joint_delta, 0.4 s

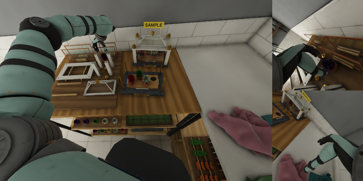R joints -42 113 76 121 120 -78 58, 427 -300 287, 0 0 -100, 98 20 0, 81, tips 13 -10 103, 18 89 104, 3 90 105. L joints 102 61 -110 56 111 -97 137, 626 478 112, 0 0 -100, -1 -100 0, 57, tips 13 -4 104, 20 -74 105, 6 -74 106. Torso joints 204. Base. Head 20 47. Camera 156 27 492, 50 23 -83, 34 -94 -6

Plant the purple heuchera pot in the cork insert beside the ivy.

R500501500499500500500500t500500500i500500500 L481492502494488519500501t500500500i500501500m500500500 E499500
